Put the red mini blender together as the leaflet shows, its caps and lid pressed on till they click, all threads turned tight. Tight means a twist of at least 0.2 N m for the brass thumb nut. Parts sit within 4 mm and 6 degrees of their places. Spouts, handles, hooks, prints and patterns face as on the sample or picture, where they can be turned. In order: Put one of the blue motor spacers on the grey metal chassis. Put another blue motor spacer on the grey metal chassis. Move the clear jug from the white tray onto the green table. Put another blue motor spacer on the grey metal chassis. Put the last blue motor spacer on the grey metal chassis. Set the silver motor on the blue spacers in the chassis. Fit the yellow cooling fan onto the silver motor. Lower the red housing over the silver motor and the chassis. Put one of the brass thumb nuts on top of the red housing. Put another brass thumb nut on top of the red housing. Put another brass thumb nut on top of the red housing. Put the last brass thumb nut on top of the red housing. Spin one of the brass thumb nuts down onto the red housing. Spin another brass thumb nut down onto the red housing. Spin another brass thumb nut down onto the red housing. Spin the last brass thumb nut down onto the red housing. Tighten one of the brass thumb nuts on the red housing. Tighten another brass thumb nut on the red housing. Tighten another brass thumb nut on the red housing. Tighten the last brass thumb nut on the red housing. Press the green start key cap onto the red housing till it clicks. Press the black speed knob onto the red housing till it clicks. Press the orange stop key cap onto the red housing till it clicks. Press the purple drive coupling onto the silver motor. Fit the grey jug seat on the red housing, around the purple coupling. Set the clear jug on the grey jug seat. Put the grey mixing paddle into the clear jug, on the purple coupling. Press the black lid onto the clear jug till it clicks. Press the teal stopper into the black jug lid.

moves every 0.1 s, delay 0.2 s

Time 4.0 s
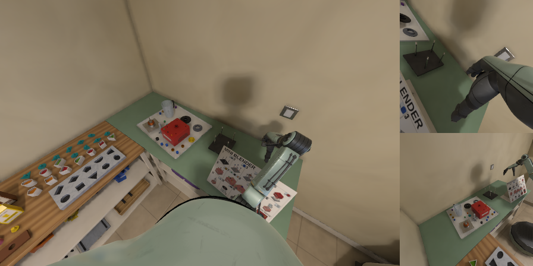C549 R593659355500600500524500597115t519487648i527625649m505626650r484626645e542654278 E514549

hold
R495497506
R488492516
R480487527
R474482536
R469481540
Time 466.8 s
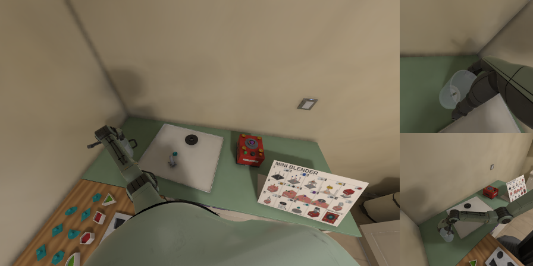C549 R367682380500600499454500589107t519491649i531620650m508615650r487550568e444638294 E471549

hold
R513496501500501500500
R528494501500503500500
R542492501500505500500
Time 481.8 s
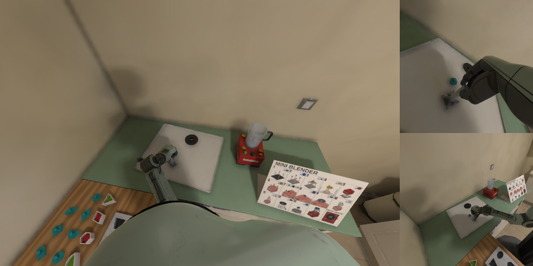C549 R451696364506599516533483593010t520541648i531571650m508569650r487548576e486667255 E471549

R500491500r500501497
R500486500t500509498r500501497
R500482500
R500484500r500501497
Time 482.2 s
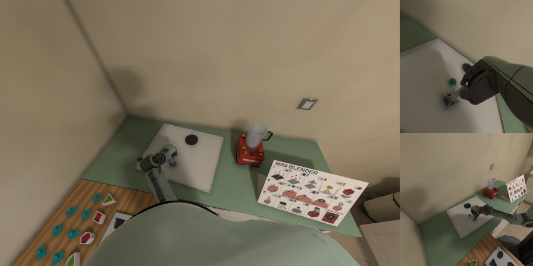C549 R451694364506598516533483593010t520541648i531571650m508569650r487549572e486667256 E471549

R500492500
hold
Rr500502498
hold
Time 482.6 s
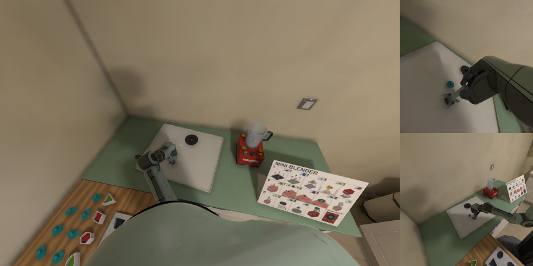C549 R451688364506599516533483593010t520541649i531571650m508569650r487550569e485667257 E471549

R506496501
R516491503
R527484505499501500500
R538478507499502500500
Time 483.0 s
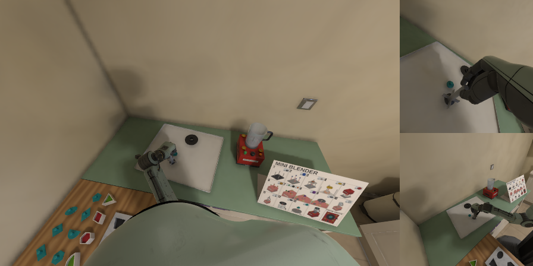C549 R452687364506598516533483593010t520541649i531571650m508569650r487552567e485667257 E471549

R544475508t500510497i499495499
R544474508500502500500t501511496i499494498m500495498
R544474508t501513496m500494498
R544474508499502500500i499493498
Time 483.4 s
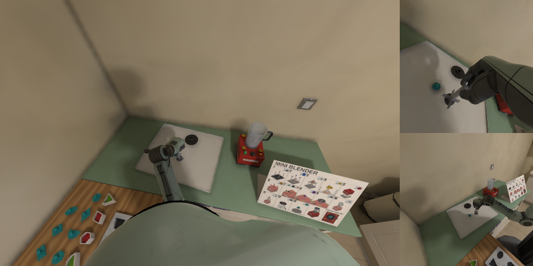C549 R469677368506599515535484592010t519541648i531571650m508569650r487552567e488667260 E471549

R545474508
R545474508500502499500m500494497
R545474508500502499500
R544474508500502500500
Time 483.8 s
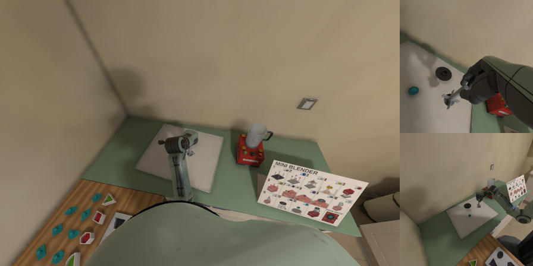C549 R487667371505599514537485592009t520542648i531570650m508569650r487552567e490666265 E471549

R544473508500502500500
R544474508499502500500
R545474508499502500500
R545474508500502499500
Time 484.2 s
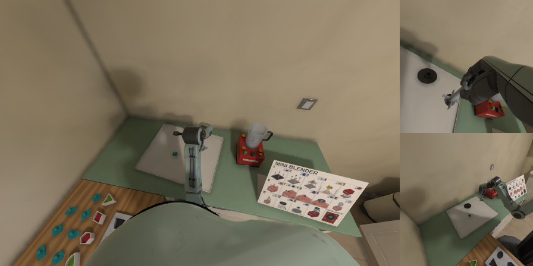C549 R509654375505599514540485591009t520541648i531570650m508569650r487552567e497662278 E471549

R545474508500503499500
R544474508
R544474508500502500500
R544474508500502500500
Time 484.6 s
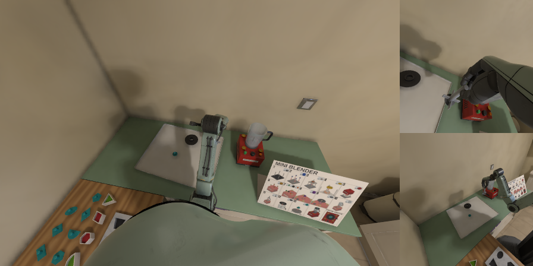C549 R526644378506599513543486589009t520541648i531570650m508569650r487552567e504658287 E471549

R545474508500502500500
R545473508500502500500
R544473508500502500500
R544474508500502500500
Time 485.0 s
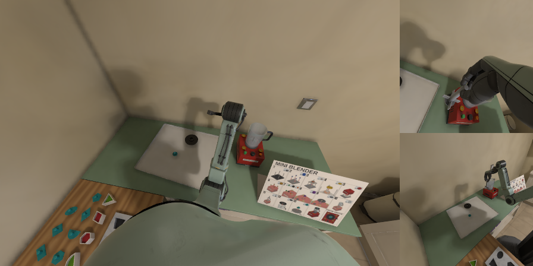C549 R546633382506599512545486588009t520541648i531570650m508569650r487552567e516649298 E471549

R544474508500502499500
R544474508500502499500
R545475508500502500500
R546477508500502500500
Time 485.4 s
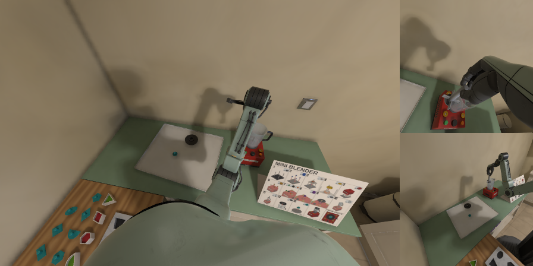C549 R566621385506599511547487587009t519541648i531570650m508569650r487552567e529638306 E471549

R541489507
R533508505501502499500
R521522503
R508527502
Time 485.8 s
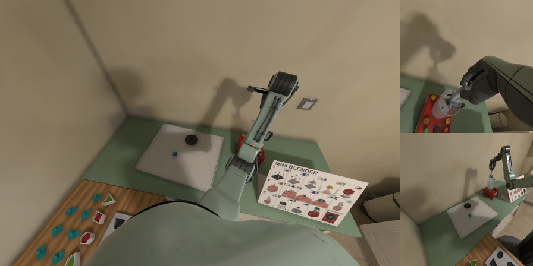C549 R585613389505599510549488586009t520541648i531570650m508569650r487552567e541626310 E471549

R501521501500500500500
R499510500
hold
hold
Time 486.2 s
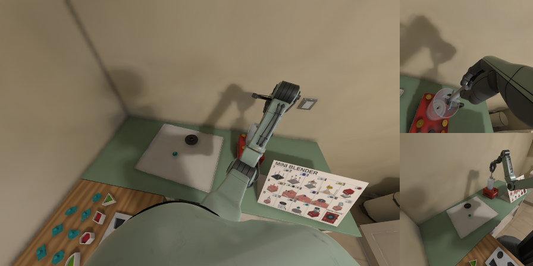C549 R591622390506599510551488585009t520541648i531570650m508569650r487552567e542630306 E471549

hold
R499504499502500500500
R498510498503500500500
R499515498
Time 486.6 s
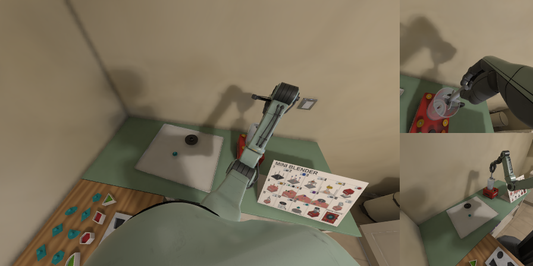C549 R591623390506599511551488585009t519541648i531570650m508569650r487552567e541630306 E471549

R500518499
R500519500
R500519500
R500518500
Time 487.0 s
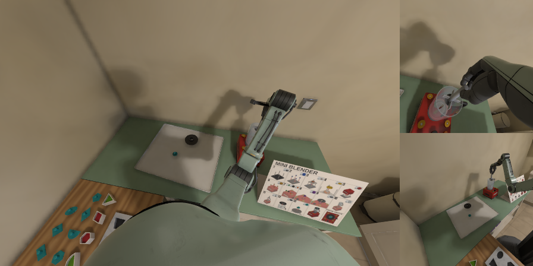C549 R591629389506599513551486585009t519541648i531570650m508569650r487552567e540635303 E471549

R500519499t502513496i498493497m500495498
R500519500
R499519500
R499516500
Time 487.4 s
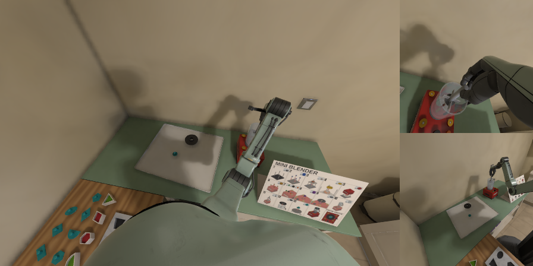C549 R591637389506599513551486585009t520541648i531570650m508569650r487552567e537639300 E471549

R500512500
R500510500
R500507500
R500504500
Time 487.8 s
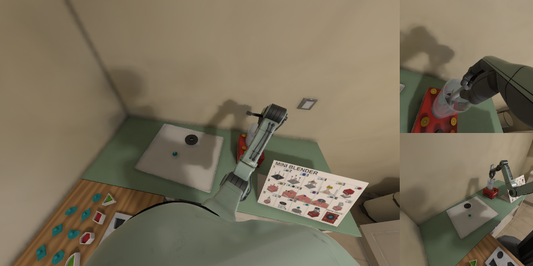C549 R591645389506599513551486585009t520541648i531570649m508569650r487552567e535642297 E471549

hold
hold
R500502500
R500500500
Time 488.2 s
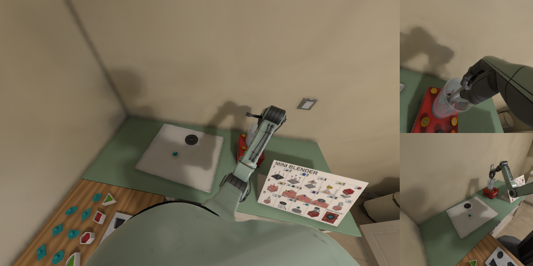C549 R591646390506599514551485585009t520542648i531570649m508569650r487552567e535643297 E471549

hold
R499500501
hold
R499500500
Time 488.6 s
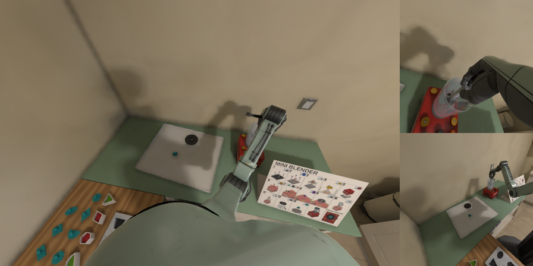C549 R591646390506599513551486585009t520542648i531570649m508569650r487552567e535642297 E471549

R499500499
hold
R500500499
R501500499
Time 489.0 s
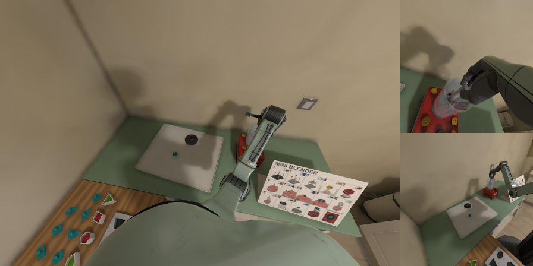C549 R591646389506599513551486585009t520542648i531570649m508569650r487552567e535642297 E471549

R501500499
R501500499
R501500500
hold
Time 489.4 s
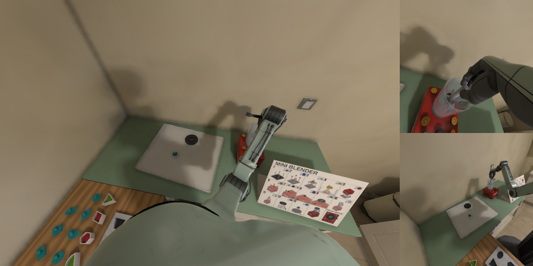C549 R591646389506599513551486585009t520542648i531570649m508569650r487552567e535643297 E471549

R500500501
R500500501
R500500501
R500500501
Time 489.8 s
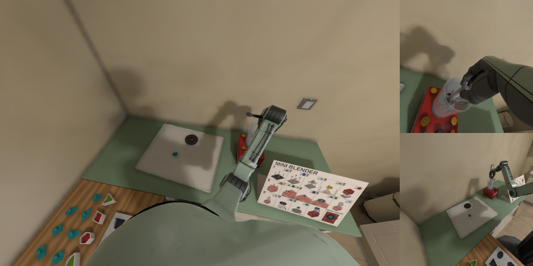C549 R591646389506599513551486585009t520542648i531570649m508569650r487552567e535642297 E471549

R499500501
hold
R499501499
R500502499
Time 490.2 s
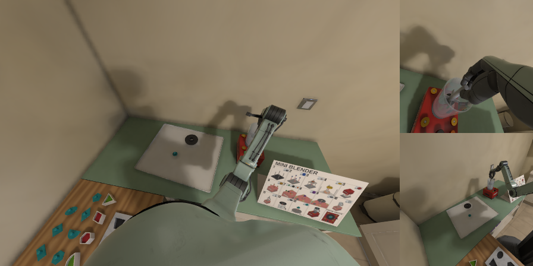C549 R591646390506599513551486585009t520542648i531570649m508569650r487552567e535642297 E471549

R500503499
R500504499
R500504500
hold
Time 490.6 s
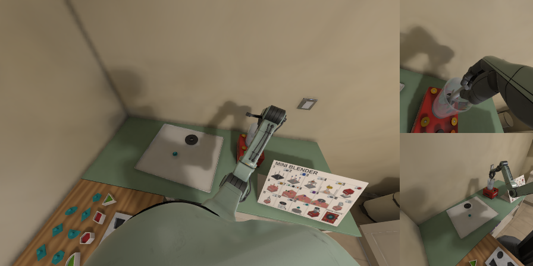C549 R591646390506599513551485585009t520542648i531570649m508569650r487552567e535643297 E471549

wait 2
R500502500
R500500500
R499500501
R499500502
